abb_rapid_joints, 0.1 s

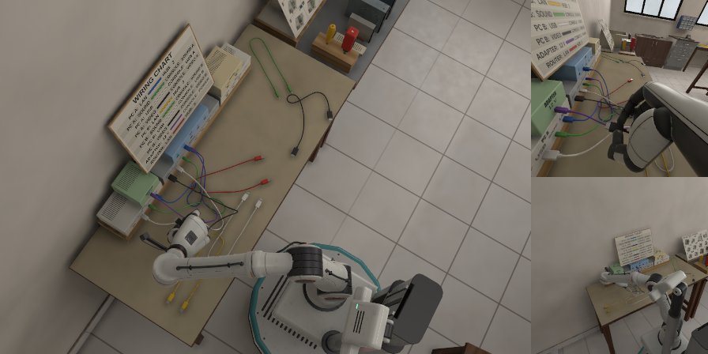R joints -32 17 94 -78 107 121, 608 110 115, 42 -17 -89, -27 -96 5, 5, tips 25 47 154, 26 83 156, 9 64 89, -15 61 80, -31 59 73. Torso joints 375. Base. Camera 204 416 1973, 13 -31 -94, -85 -52 6
MoveAbsJ [-31.9,17.0,93.8,-78.1,107.2,121.1], vmax, fine, tool0;
g_MoveTo 4.9;
Set_thumb [25.0,47.2,153.8];
Set_index [26.4,82.7,156.4];
Set_middle [9.4,64.1,89.4];
Set_ring [-14.7,60.6,79.9];
Set_little [-31.3,59.5,72.6];
Set_torso [374.7];
Set_base [0.0,0.0,0.0];

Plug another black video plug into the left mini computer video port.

MoveAbsJ [-34.9,20.8,90.8,-77.0,103.7,121.8], vmax, fine, tool0;
g_MoveTo 0.0;
Set_thumb [26.6,61.0,147.7];
Set_index [28.5,68.7,149.1];
Set_middle [9.5,63.8,89.8];
Set_ring [-14.4,60.5,80.2];
Set_little [-30.2,58.6,73.1];
Set_base [0.0,0.1,0.0];
